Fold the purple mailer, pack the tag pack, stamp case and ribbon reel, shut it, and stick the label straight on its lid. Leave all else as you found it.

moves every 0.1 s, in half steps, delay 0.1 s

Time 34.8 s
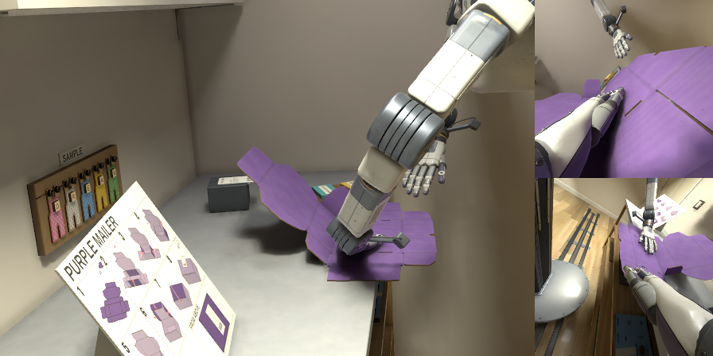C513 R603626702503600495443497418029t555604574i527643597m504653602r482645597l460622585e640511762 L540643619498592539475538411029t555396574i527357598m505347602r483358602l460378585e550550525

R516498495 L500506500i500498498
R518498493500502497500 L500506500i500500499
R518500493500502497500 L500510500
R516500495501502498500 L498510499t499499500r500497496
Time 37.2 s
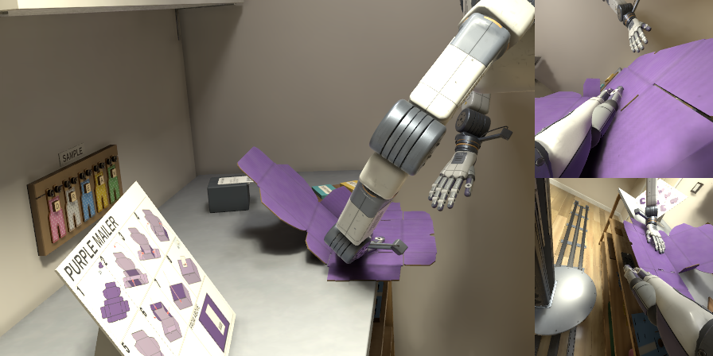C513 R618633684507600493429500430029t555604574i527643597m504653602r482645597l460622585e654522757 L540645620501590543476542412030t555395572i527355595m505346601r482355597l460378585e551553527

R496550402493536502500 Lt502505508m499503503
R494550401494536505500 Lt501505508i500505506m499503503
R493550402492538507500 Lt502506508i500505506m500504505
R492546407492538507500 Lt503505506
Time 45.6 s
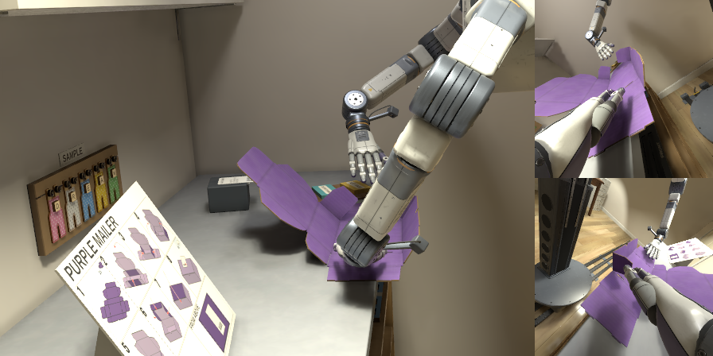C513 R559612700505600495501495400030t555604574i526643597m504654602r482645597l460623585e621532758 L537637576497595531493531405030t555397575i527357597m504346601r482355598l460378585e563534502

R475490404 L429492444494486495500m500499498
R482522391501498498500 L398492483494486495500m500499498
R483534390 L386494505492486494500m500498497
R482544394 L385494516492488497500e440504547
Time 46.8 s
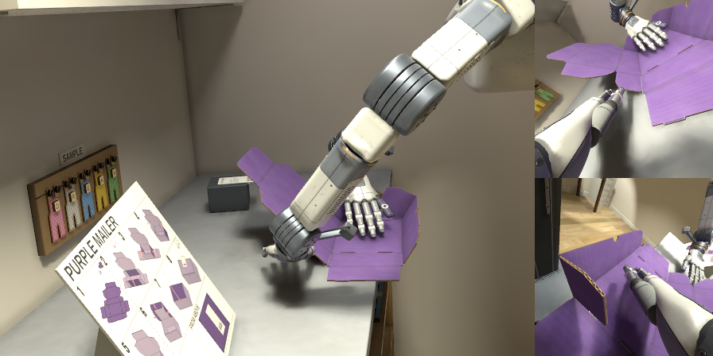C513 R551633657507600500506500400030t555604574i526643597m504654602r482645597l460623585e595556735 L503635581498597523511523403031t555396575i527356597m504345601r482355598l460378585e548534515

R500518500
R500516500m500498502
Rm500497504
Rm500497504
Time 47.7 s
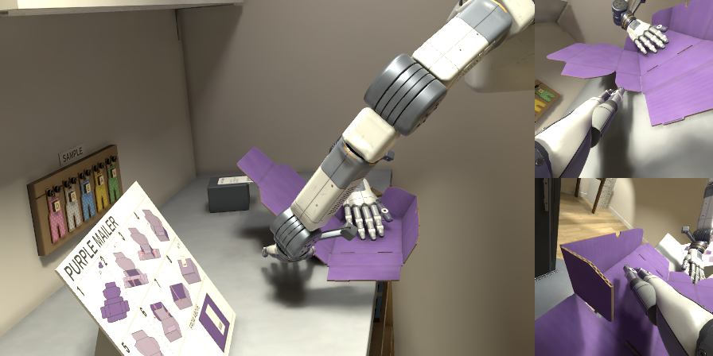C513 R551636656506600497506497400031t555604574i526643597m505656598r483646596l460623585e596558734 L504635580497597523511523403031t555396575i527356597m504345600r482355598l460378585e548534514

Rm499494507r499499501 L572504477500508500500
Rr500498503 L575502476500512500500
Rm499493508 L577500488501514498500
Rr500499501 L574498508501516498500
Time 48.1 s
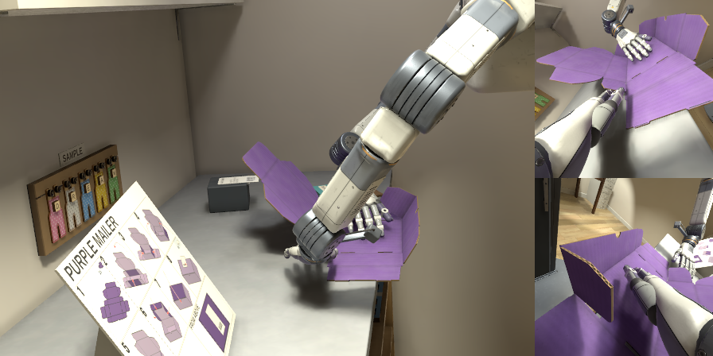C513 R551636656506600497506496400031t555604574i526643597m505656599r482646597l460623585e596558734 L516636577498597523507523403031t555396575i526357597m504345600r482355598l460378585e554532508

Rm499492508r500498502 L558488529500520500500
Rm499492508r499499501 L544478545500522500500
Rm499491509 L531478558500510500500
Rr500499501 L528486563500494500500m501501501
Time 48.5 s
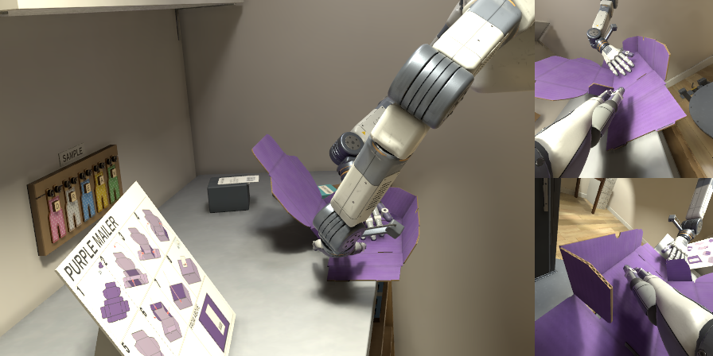C513 R551636656506600497506496400030t555604574i526643597m505655600r482645597l460623585e596558734 L529633581501597523495523403030t555396575i526357597m504345601r482355598l460378585e555530506

Rr500499500 L525498564500478500500
L523508562501468498500
Rm499491510r500498501 L521520558501464498500m501499498
Rr500497503 L518526549500466500500
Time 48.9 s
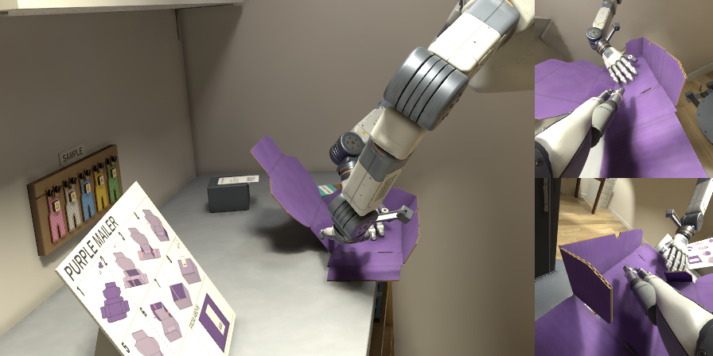C513 R551636656506600497506496400030t555604574i526643597m504655600r482645597l460623585e596558734 L534632593499597523506523403030t555396575i527357597m504347602r482355598l460378585e555532507

Rr500499501 L511520528499478502500m500501500
Rm499490511 L502506504499494502500m500500501
L488488479500516500500
L481476458500532500500
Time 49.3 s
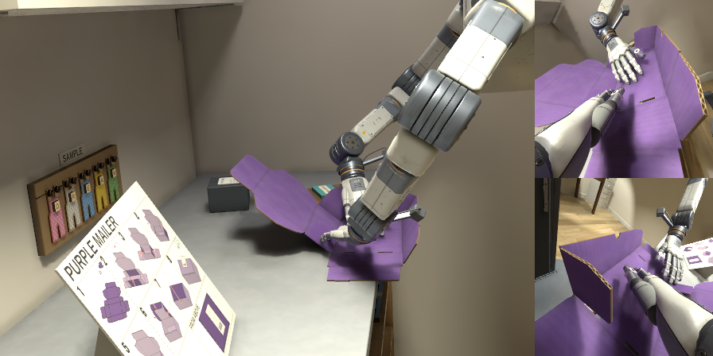C513 R551635656506600497506496400030t555604574i526643597m504655601r482644597l460623585e596558734 L536636600495597523521523405030t555396575i527357597m505346602r482355597l460378585e559540508

L477478440500538500500
L486488429498538499500m499503503
Rm498490510r500500501 L501506418498534499500m499501500
L516518412500524497500
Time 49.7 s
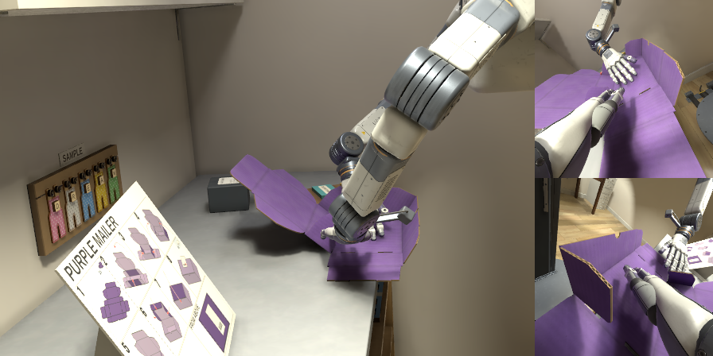C513 R551635656506600496506496400030t555604574i526643597m505655601r482644597l460623585e596558734 L533632590500597523499523403030t555396575i527357597m505347603r482355598l460378585e554530507

Rm498489511r500499502 L522516404
L523504400500498500500m500499499
L536496402500492500500
Rm498489511 L556496415500490500500
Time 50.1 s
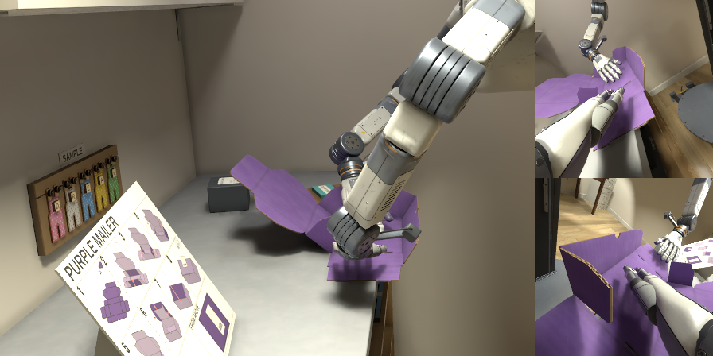C513 R551635656506600496506496400030t555604574i526643597m504654601r482644598l460623585e596558734 L537634571502597523490523403030t555396575i527357597m504347602r482355598l460378585e561528501

L577498440500492500500
Rm499488511 L593502460498492499500
Rr500499500 L603502472498492499500
Rm499489511 L604502475500492500500
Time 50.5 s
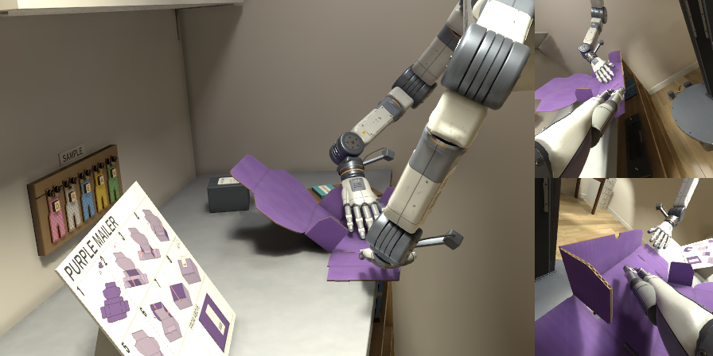C513 R551635656506600496506496400030t555604574i526643597m504654601r482644598l460623585e596558734 L551633558501597523496523403030t555396575i527357597m504347602r482355598l460378585e573523492

Rm499488512 L606504485500492500500
Rr500501500 L596506502500494500500
L574510541
L548512566
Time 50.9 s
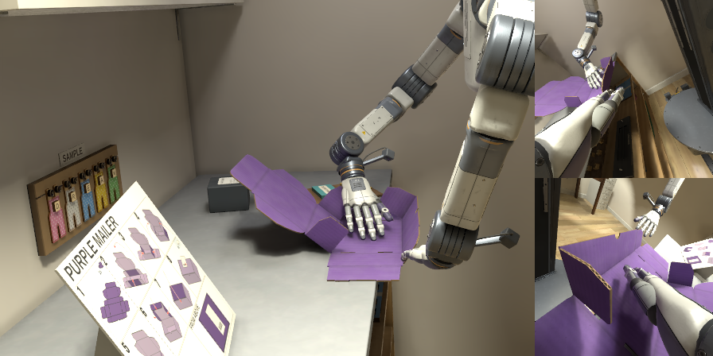C513 R551635656506600496506496400030t555604574i526643597m504654601r482644598l460623585e596558734 L572634555500597523501523403030t555396575i527357597m504347602r482355598l460378585e582520488

L522508557501500498500
L508502523
hold
hold
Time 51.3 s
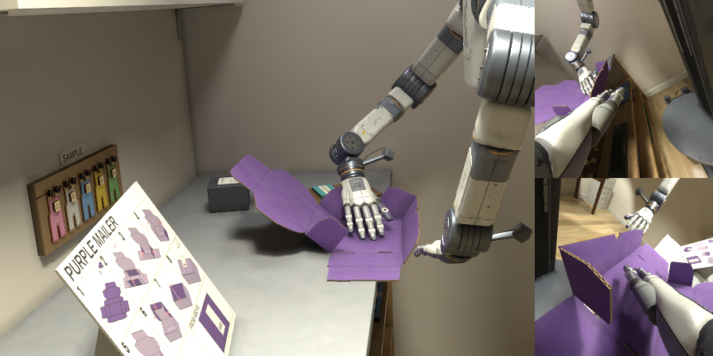C513 R551635656506600496506496400030t555604574i526643597m504654601r482645598l460623585e596558734 L578636565500597523502523403030t555396575i527357597m504347602r482355598l460378585e582524489

L494500501
R501510506 L468500506500502500500
Rm499488513 L440500513500506500500e462502514
L422500514500510500500e447502520
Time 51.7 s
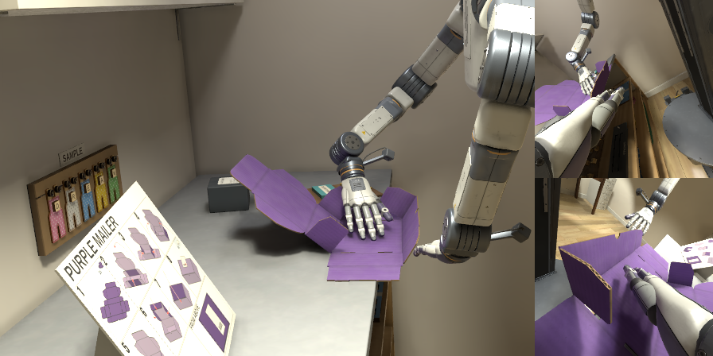C513 R551635656506600496506496400030t555604574i526643597m504654601r482645598l460623585e596558734 L577636565500597523501523403030t555396575i527357597m504347602r482355598l460378585e581525490

L418502513500512500500
Rm499485514 L423502520500514500500
L424500531500514500500
L433494542500518500500r499499499
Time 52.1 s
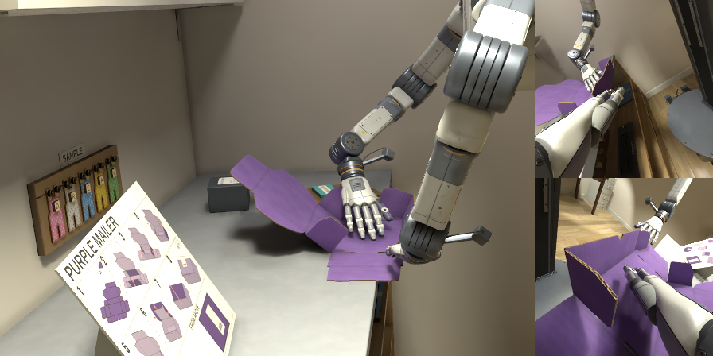C513 R551635656506600496506496400030t555604574i526643597m504654602r482645598l460623585e596558734 L562636568502597524493524403030t555396575i527357597m504347602r483356598l460378585e571525494

Rm499487512 L442490554498520499500
Rm499489510 L458488563498524499500r498499499
L471488568500528500500
L486494569500534500500
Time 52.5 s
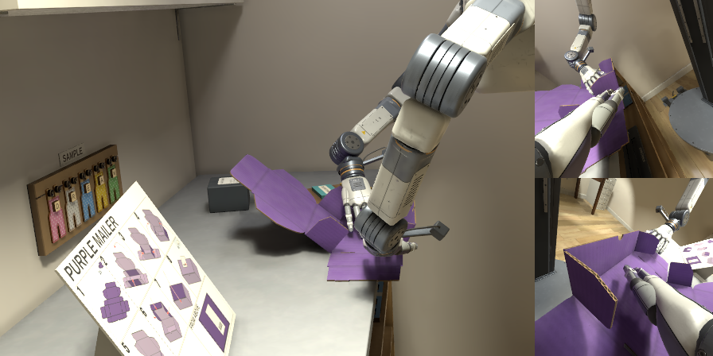C513 R551635656506600496506496400029t555604574i526643597m504653602r482645598l460623585e596558734 L550634577505597523480523405030t555396575i527357597m505347602r482355597l460378585e558526502

L497500568500536500500r501500501
L503512562500536500500
L503522552500534500500m500498498
L503520532498524499500m500499499r500500499
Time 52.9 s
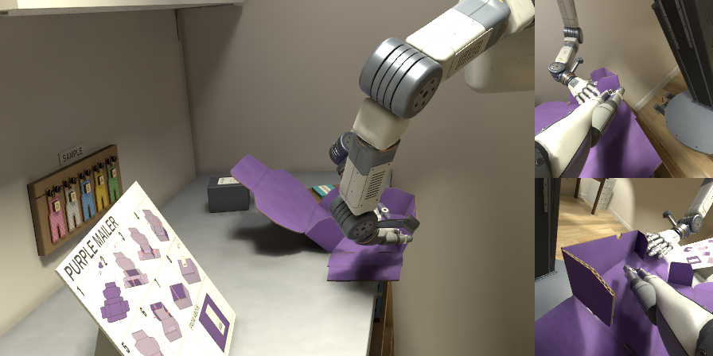C513 R551635656506600496506496400030t555604574i526643597m504653602r482645598l460623585e596558734 L549634590510597521458524412030t555396575i527357597m504347602r482354597l460378585e545528515

L503508510498508499500
L500490483500488500500m500501501r500500499e520494470
Rr500501499 L495480464499472502500r500500501e543486440
L491482448499466502500r500500501e552482431
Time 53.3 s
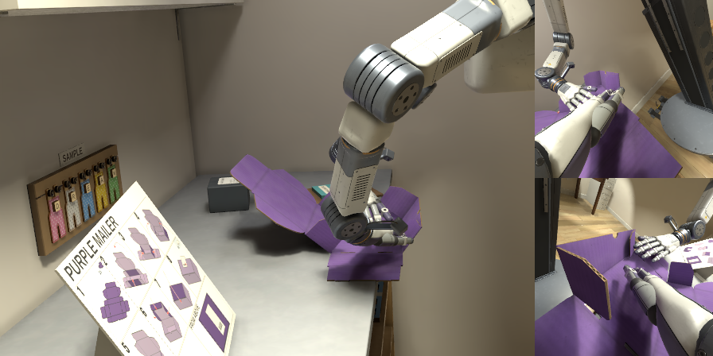C513 R551635656506600496506496400030t555604574i526643597m504654601r482645598l460623585e596558734 L549636594512597520452524416030t555396575i526356596m504346602r482355597l460378585e542529519

L484490441500466500500i501501501
Rr500501499 L475502436500470500500r500499499
Rm499488512 L469508434500474500500
L490502443496472502500
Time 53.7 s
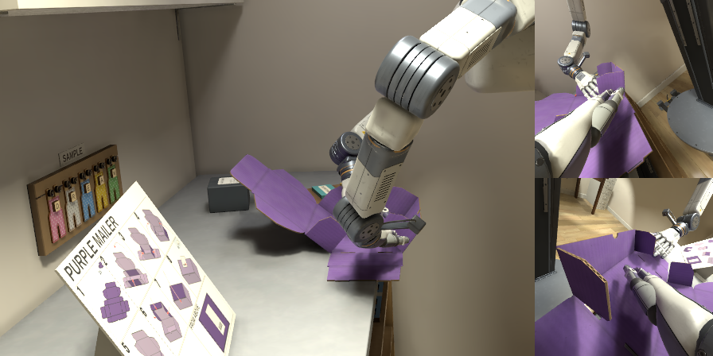C513 R551635656506600496506496400030t555604574i526643597m504654602r482646596l460623585e596558734 L547633582507597522472523407029t555396575i527357597m504347602r483355598l460378585e552527507

L519490454490466503500i499499500
L542482464488462503500
Rm498487512 L547482468489460504500
L548484469489460504500
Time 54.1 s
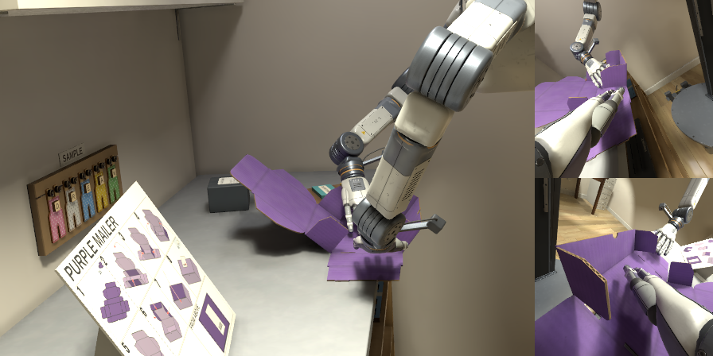C513 R551635656506600496506496400030t555604574i526643597m504654602r482647596l460623585e596558734 L548632572501598518493518402030t555396575i527356597m504347602r482353596l460378585e563523498

L548484469488460503500
L539484474489468502500
L533488482489476502500
Rm499488512 L527490488492482501500
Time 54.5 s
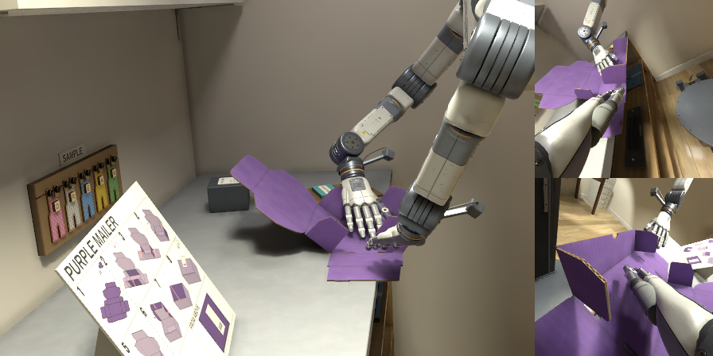C513 R551635656506600496506496400029t555604574i526643597m504653602r482647596l460623585e596558734 L557629566495599510519510402030t555396575i526356597m504347602r482353596l460378585e578519490

L527492488490482500500
L540488480484476501500
L552484477482470501500
L564484478482464501500e520480493
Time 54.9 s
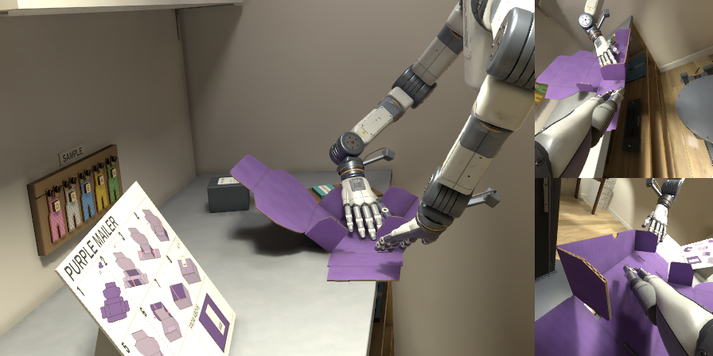C513 R551635656506600496506496400030t555604574i526643597m504654601r482647596l460623585e596558734 L563627563494600501532503405030t555396575i526356597m504347602r482353596l460378585e586518487

L566490485484462501500
L556500495492462504500
L551510498501462506500
L539516504507462510500
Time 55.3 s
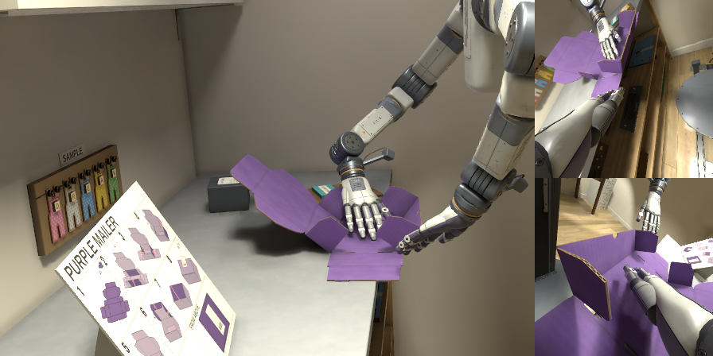C513 R551635656506600496506496400030t555604574i526643597m504654602r482647596l460623585e596558734 L576625559494599489555494416030t555396575i526356597m504347602r482353596l460378585e590516485

Rm499487513 L530520510512462511500
L521524516516466515500
L511528518517468518500
L503532520518468519500
